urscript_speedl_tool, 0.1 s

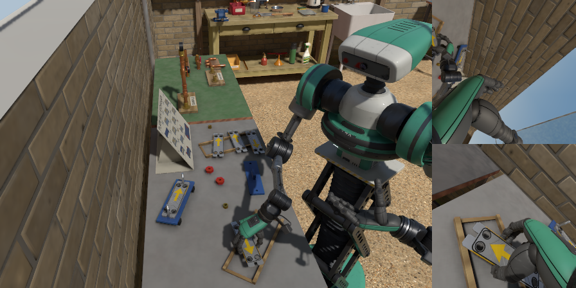R 99 986 736, -2 100 0, -96 -2 -27, 51, tips 15 14 125, 24 80 125, 6 79 125, -10 42 56, -22 42 51. L 337 580 596, -45 -77 46, 84 -54 -8, 96, tips 15 12 123, 21 -106 124, 4 -106 125, -13 -107 122, -28 -104 102. Base. Camera 1028, -1 58 81, 100 2 0

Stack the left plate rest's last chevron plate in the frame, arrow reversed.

speedl(in_tool([0.000, 0.001, -0.036, 0.00, 0.00, 0.00]), a=5) # right
rq_move(158) # right
set_thumb([0.000, 0.000, 0.000]) # right
set_index([0.000, 0.000, 0.000]) # right
set_middle([0.000, 0.000, 0.000]) # right
set_ring([0.000, 0.000, 0.000]) # right
set_little([0.000, 0.000, 0.000]) # right
speedl(in_tool([0.000, 0.000, 0.000, 0.00, 0.00, 0.00]), a=5) # left
rq_move(0) # left
set_thumb([0.000, 0.000, 0.000]) # left
set_index([0.000, 0.000, 0.000]) # left
set_middle([0.000, 0.000, 0.000]) # left
set_ring([0.000, 0.000, 0.000]) # left
set_little([0.000, 0.000, 0.000]) # left
set_base([0.000, 0.000, 0.00])
